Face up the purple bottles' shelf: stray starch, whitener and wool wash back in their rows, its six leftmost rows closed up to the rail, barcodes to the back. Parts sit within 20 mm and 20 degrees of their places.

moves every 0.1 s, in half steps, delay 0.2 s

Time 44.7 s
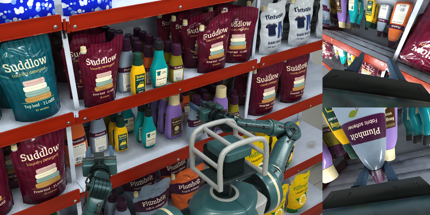C529 R535723676443500582418500443042e636745650 L446714571487500599401500487065e432784501

L516536550500506500500
L522548572500506500500
L529554589498502499500
L532550595500496500500e496504523
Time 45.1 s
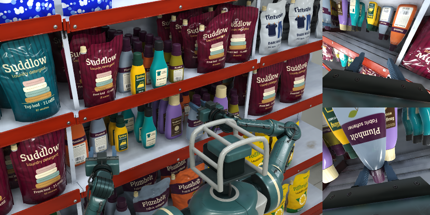C529 R535723676443500582418500443042e636745650 L449721581489500599401500489065e432789504

L531536593500490500500e488482539
L529522589500482500500e483464575
L531514593500472500500e485464626
L537512598500468500500e500464665
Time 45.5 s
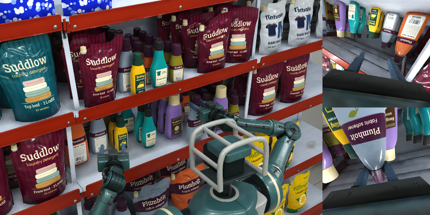C529 R535723676443500582418500443042e636745650 L455729601482501598402500482065e430786513

L541510603500464500500
L541510607500460500500
L530508606500462500500
L514506604500468500500
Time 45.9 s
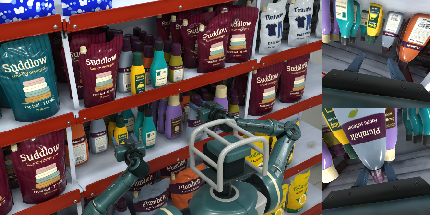C529 R535723676443500582418500443042e636745650 L464731623458501591409500458065e433778549

L494504590502478501500
L480502573502488501500e519492531
L476502551
L480498532500498500500
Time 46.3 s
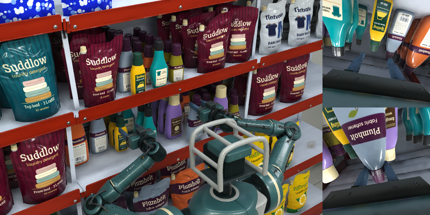C529 R535723677443500582418500443042e636745650 L464733642443500582418500443065e441774565

L487498516
hold
L498500499
hold
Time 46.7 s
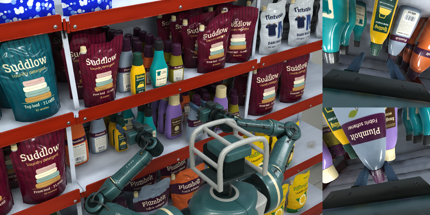C529 R535723676443500582418500443042e636745650 L462733647443500582418500443065e442774566

hold
R501502498 L495500509
R501506498 L490500522501500498500
R500514500 L481500538
